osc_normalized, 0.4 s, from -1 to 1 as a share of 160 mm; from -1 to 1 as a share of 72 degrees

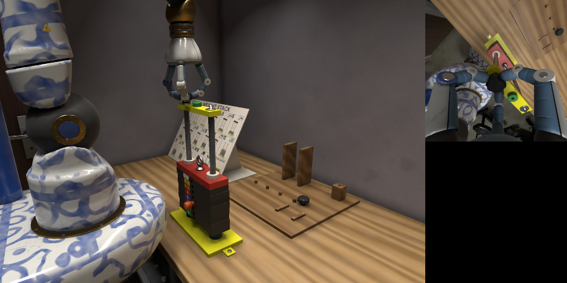R 344 105 340, 0 1 -100, 38 -92 -1, 27, tips 0 -22 132, 21 5 131, -15 15 131. Base. Camera 31 -518 431, 51 81 -28, 84 -54 -3

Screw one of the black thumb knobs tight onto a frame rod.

[-0.002, 0.000, -0.002, 0.001, 0.002, -0.259, 0.84, 0.000, 0.000, 0.000, -0.005, 0.028, 0.005, -0.008, -0.028, -0.015, 0.000, 0.000, 0.000]
